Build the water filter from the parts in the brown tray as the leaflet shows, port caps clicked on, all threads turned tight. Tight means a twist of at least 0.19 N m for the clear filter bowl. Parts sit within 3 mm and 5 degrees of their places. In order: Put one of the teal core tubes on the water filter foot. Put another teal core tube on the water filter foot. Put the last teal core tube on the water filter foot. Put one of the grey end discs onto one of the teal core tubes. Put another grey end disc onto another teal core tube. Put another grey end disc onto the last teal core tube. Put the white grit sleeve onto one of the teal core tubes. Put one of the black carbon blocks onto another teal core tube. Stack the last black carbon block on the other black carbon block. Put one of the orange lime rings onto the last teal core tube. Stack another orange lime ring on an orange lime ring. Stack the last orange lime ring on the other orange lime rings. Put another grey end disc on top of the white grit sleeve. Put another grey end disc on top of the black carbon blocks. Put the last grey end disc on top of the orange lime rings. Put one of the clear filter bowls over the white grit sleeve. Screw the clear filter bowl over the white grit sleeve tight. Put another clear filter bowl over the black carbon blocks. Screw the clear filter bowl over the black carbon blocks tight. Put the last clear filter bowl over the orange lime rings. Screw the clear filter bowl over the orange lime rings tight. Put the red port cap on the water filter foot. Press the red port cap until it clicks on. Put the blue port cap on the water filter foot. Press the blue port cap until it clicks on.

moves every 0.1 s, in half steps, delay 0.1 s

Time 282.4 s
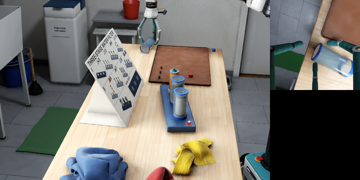C527 R525697795500600500466500406075t500456699i538522699m462522699e613612775

hold
hold
Rt500505500i496498500m504497500
Rt500510500m508495500
Rt500505500i496498500m504497500
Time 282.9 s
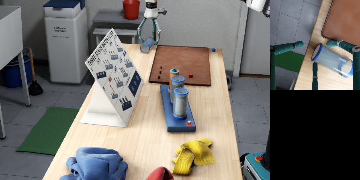C527 R525697795500600500466500406070t500459699i536521699m464521699e613612775

Rt500504500i496498500m504498500
Ri496498500m503498500
Rt500501500i498499500m502499500
Rt500504500i493497499m507496499
Ri493497499
